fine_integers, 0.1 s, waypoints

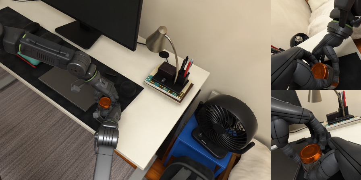R 554 -70 38, 23 83 -50, 96 -27 1, 52, tips 14 8 104, 17 72 105, 4 74 106, -10 71 102, -23 68 92. L 553 -72 74, -1 0 -100, -44 90 1, 42, tips 15 -12 104, 17 -66 105, 3 -67 105, -10 -61 102, -23 -62 92. Camera 133 -419 824, 56 30 -77, 57 -81 11
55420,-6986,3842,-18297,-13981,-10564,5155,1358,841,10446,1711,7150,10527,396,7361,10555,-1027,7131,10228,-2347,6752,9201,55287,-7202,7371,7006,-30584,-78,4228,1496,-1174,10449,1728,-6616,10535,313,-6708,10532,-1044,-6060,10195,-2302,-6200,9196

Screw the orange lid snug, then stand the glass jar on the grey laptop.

55417,-7015,3795,-18273,-13971,-10549,3769,1347,4315,9546,1672,5158,10237,337,6142,10319,-1051,6636,10145,-2345,6816,9203,55368,-7140,7300,1952,-31274,98,2841,1306,-4593,9353,1667,-4620,10123,411,-5448,10242,-980,-5587,10096,-2301,-6184,9196
